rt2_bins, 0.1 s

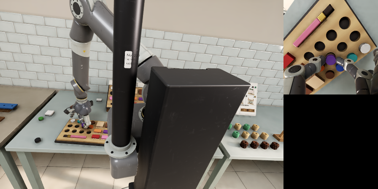R 415 320 50, 4 2 -100, 86 51 5, 24, tips 0 -25 176, 30 110 168, 0 23 178, -30 110 168. Base. Camera -347 206 689, 84 -27 -48, -24 -96 11

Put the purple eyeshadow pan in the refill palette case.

0 128 128 127 128 128 128 239 128 128 128 128 128 128 128 128 128 128 128 128 128 128 128
